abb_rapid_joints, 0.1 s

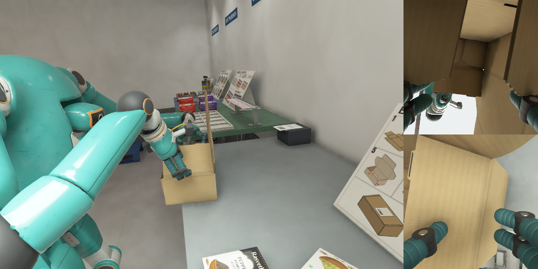R joints 37 55 -20 131 -114 78 -29, 416 -140 938, 35 49 -80, 9 -87 -49, 47, tips 0 -32 145, 12 32 147, -12 31 147. L joints 38 42 -20 75 -56 79 9, 473 145 897, -6 -97 -21, 99 -4 -10, 79, tips 0 49 145, 12 -48 147, -12 -48 147. Torso joints 471. Base. Camera 403 -734 1197, 12 95 -29, 98 -16 -9
T_ROB_R: MoveAbsJ [36.5,55.2,-20.2,131.4,-113.7,77.9,-29.4], vmax, fine, tool0;
T_ROB_R: g_MoveTo 46.7;
T_ROB_R: Set_thumb [0.0,-32.2,145.4];
T_ROB_R: Set_index [11.5,31.7,146.5];
T_ROB_R: Set_middle [-11.5,31.5,146.5];
T_ROB_L: MoveAbsJ [37.7,42.4,-19.5,75.4,-55.6,79.3,9.1], vmax, fine, tool0;
T_ROB_L: g_MoveTo 79.3;
T_ROB_L: Set_thumb [0.0,48.8,145.2];
T_ROB_L: Set_index [11.5,-47.7,146.7];
T_ROB_L: Set_middle [-11.5,-47.5,146.6];
Set_torso [471.2];
Set_base [0.0,0.0,0.0];

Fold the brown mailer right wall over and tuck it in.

T_ROB_R: MoveAbsJ [37.8,53.4,-22.4,129.6,-115.7,78.6,-27.7], vmax, fine, tool0;
T_ROB_R: g_MoveTo 48.9;
T_ROB_R: Set_thumb [0.0,-34.0,145.9];
T_ROB_R: Set_index [11.5,32.1,146.6];
T_ROB_R: Set_middle [-11.5,31.8,146.6];
T_ROB_L: MoveAbsJ [37.8,42.2,-19.8,74.6,-55.7,79.5,9.2], vmax, fine, tool0;
T_ROB_L: g_MoveTo 81.3;
T_ROB_L: Set_thumb [0.0,50.8,145.0];
T_ROB_L: Set_index [11.5,-46.9,146.8];
Set_base [0.1,0.2,0.0];
